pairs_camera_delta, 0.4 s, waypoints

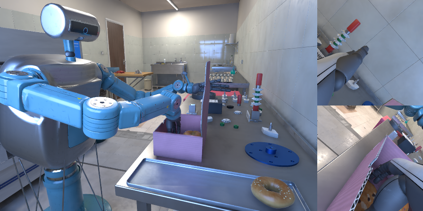R 66 143 843, 2 97 26, 34 -25 91, 83, tips 15 -1 124, 21 97 125, 4 96 125. L 287 -84 949, 31 22 -92, -95 2 -31, 30, tips 56 -104 74, 27 -144 97, 4 -153 102. Base. Camera 380, -2 -97 -26

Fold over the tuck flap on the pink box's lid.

R: position x=-2 y=-82 z=-21 rotation rx=+1.1 ry=+0.9 rz=+0.4 grip=+13 thumb thumb_x=+0 thumb_y=-8 thumb_z=+0 index index_x=+0 index_y=+7 index_z=+0 middle middle_x=+0 middle_y=+7 middle_z=+0 | L: position x=+0 y=+0 z=+0 grip=+1 index index_x=+0 index_y=+0 index_z=+0 middle middle_x=+0 middle_y=+0 middle_z=+0 | base forward=+0 left=+0 turn_left=+0.0
